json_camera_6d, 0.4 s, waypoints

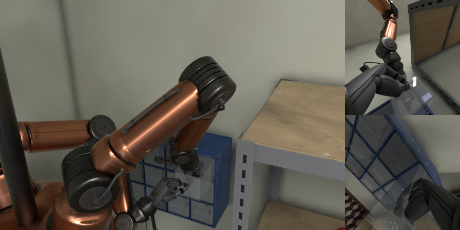R 66 227 1141, 3 91 41, 46 -37 80, 3, tips 15 27 90, 15 48 91, 6 38 53, -9 35 47. L 41 224 1065, 90 -7 43, -9 93 36, 0, tips 13 -35 104, 14 -44 105, 6 -38 52, -8 -36 47. Camera 1838, -2 -91 -40
{"right": {"position": [0.066, 0.227, 1.141], "rotation": [-0.885, -0.168, 0.433, 0.464, -0.370, 0.805], "gripper": 0.003, "thumb": [0.015, 0.027, 0.090], "index": [0.015, 0.048, 0.091], "middle": [0.006, 0.038, 0.053], "ring": [-0.009, 0.035, 0.047]}, "left": {"position": [0.041, 0.224, 1.065], "rotation": [0.423, 0.361, -0.831, -0.095, 0.930, 0.356], "gripper": 0.000, "thumb": [0.013, -0.035, 0.104], "index": [0.014, -0.044, 0.105], "middle": [0.006, -0.038, 0.052], "ring": [-0.008, -0.036, 0.047]}}

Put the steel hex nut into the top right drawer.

{"right": {"position": [0.066, 0.239, 1.147], "rotation": [-0.885, -0.167, 0.434, 0.465, -0.371, 0.804], "gripper": 0.000, "thumb": [0.015, 0.033, 0.087], "index": [0.017, 0.042, 0.088], "middle": [0.006, 0.038, 0.053], "ring": [-0.009, 0.035, 0.047]}, "left": {"position": [0.041, 0.224, 1.066], "rotation": [0.415, 0.364, -0.834, -0.098, 0.929, 0.356], "gripper": 0.000, "thumb": [0.019, -0.073, 0.077], "index": [0.023, -0.007, 0.074], "middle": [0.005, -0.037, 0.053], "ring": [-0.008, -0.035, 0.048]}}
